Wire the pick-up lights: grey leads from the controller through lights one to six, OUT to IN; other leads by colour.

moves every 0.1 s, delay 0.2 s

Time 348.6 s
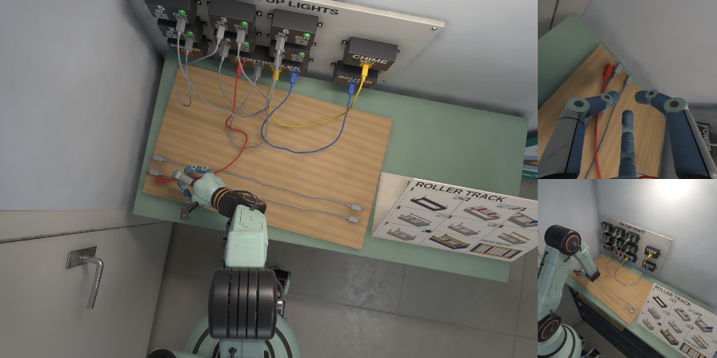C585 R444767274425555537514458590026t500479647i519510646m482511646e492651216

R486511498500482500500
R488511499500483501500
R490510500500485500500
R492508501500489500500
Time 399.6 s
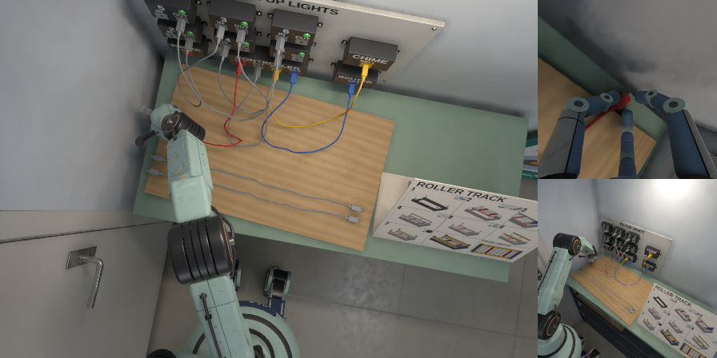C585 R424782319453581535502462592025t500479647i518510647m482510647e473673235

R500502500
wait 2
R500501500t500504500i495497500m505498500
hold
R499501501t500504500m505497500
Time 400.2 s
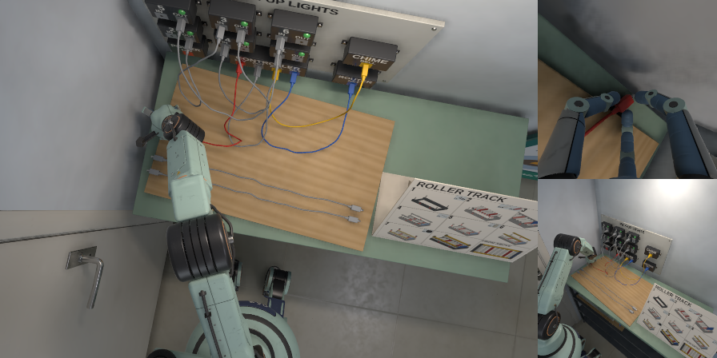C585 R424784319454581535502461592025t500479646i518510647m482510647e472674235

Rt500504501i496497500m504497500
Rt500502499i496498498m504497498
Rt500508496i488493494m512492493
Rt500514492i482490488m519488487
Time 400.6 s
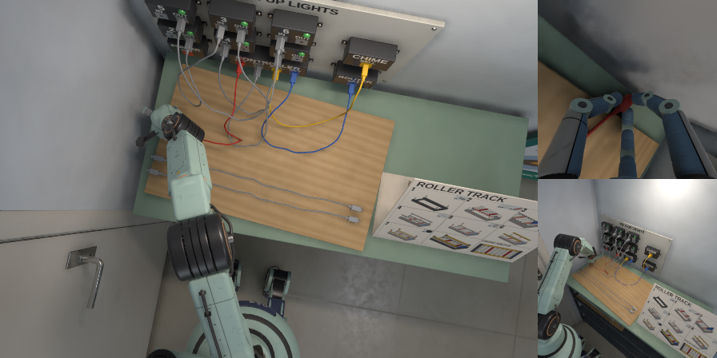C585 R424785319454581535502461592016t500483646i514508647m486509647e472674236

Rt500516491i483490488m519487486
R500496499i488493491m519486486
R501493499i492495495m517485488
R500488500t500512494i497498499m513486490
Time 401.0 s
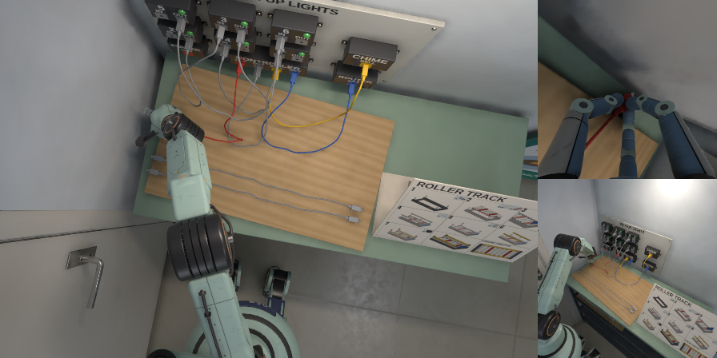C585 R424784319454581535502461592007t500485646i505503643m489509646e472674236

R500485501m513485490
R500490500t500513493
Rm513484489
hold
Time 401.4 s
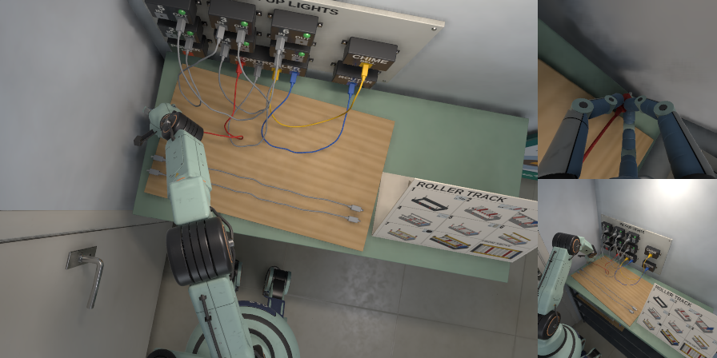C585 R424780319454581535502461592004t500485645i503502641m490509646e473671234

Rm513483488
R500499500t500514492m514482488
R501498499499503502500t500515492m514481487
R502497498499506504500
R503496496498508505500t500516491m514481486
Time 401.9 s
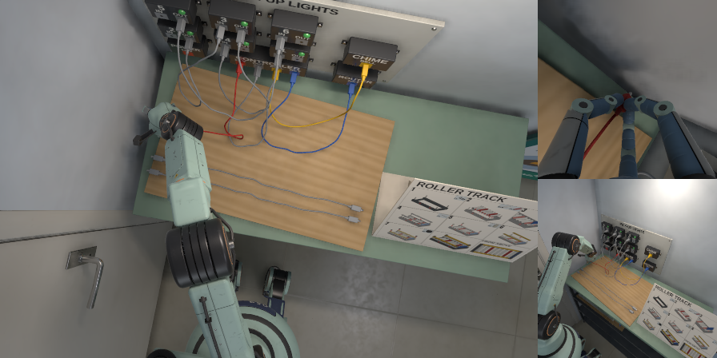C585 R424779319454582535502461592004t500485646i503501641m490508646e473671233

R504496495497510506500m515480486
R505495495497512508500
R506494494497514510500
R506493493497515510500i498499500
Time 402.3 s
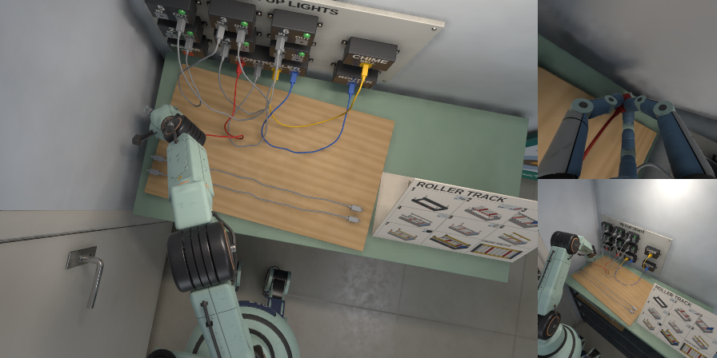C585 R425777318452579538515465592004t500485646i503501641m490508646e474668232

R505493493498515510500m515479485
R505494494498515510500
R505494494498515510500i499500500
R504493495498515510500
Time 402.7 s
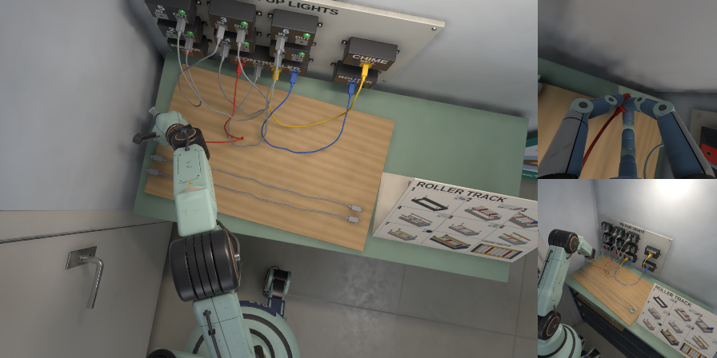C585 R427774316450574545537471588004t500485646i503501641m490508646e476664229

R502493496498515510500
R502493497499515511500
R502494497499515511500
R502493498500515511500
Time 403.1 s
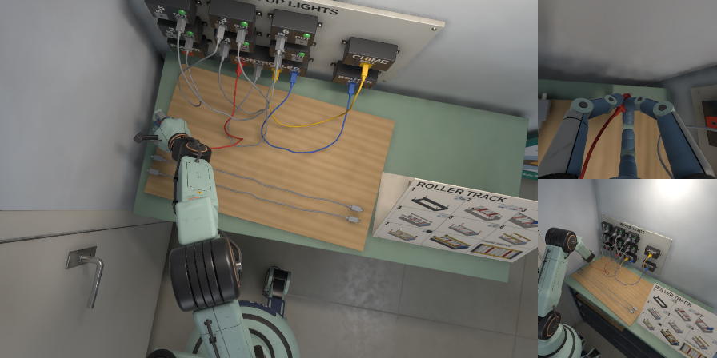C585 R429771314451567555562483576005t500485646i503502642m490508645e476661226

R501493499500515510500t499517490i500501500m514479485
R500493500500515510500
R499493500500515511500
R499493501501516511500
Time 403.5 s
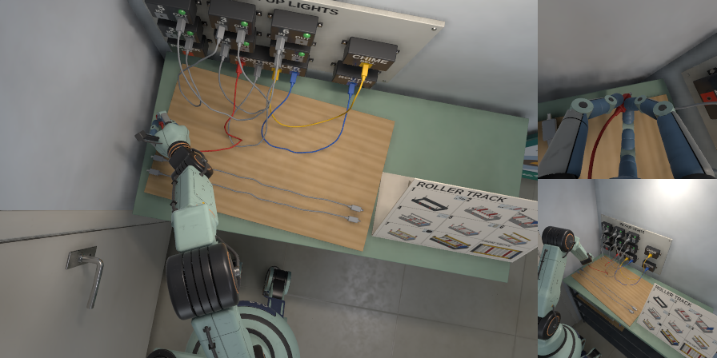C585 R430768313454561565578493562005t500485646i503502642m490508645e475659223

R499493502502516510500
R498493503502515510500t499517490i500499500m514479486
R498493504502515510500
R497493504502515510500
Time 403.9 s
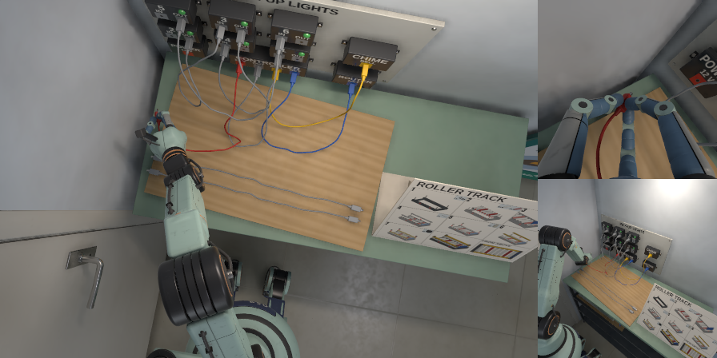C585 R430764314463553576591508540005t500485645i504503642m490508645e473658222

R496493505502515510500
R496493505502515510500
R497494508503514509500
R501496521502509506500t499517490i501499501
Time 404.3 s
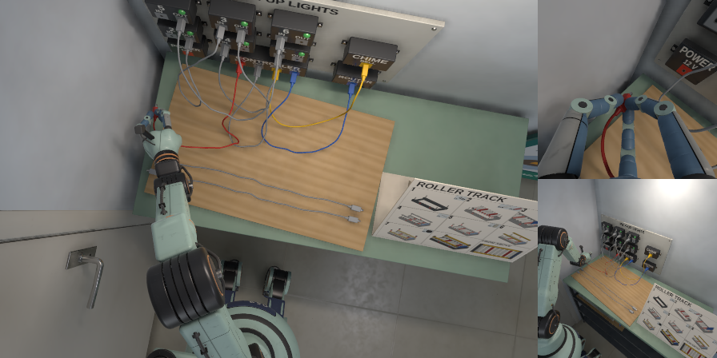C585 R429760316473546585596521519005t500485645i504502642m490508645e469658221

R506499534
R509501541
R509501541
R508501538
